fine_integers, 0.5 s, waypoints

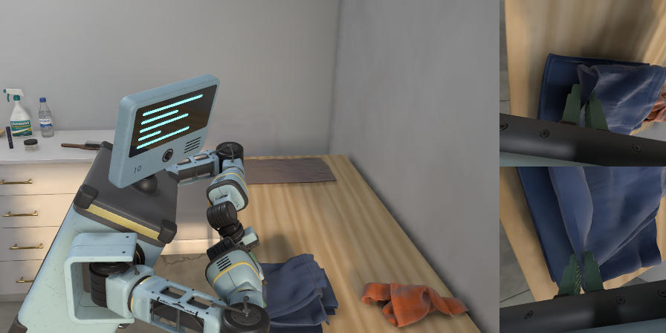R 424 -103 901, 47 13 -87, 88 -1 48, 8. L 430 80 899, 47 0 -88, 88 0 47, 8. Base. Camera 264 -1208 1772, 11 92 -38, 99 -11 1
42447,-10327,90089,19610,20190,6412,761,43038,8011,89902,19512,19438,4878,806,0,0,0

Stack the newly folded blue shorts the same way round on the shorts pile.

41466,-10331,89287,19850,20389,6105,413,42068,8010,89131,19753,19676,4489,454,1,-46,-1
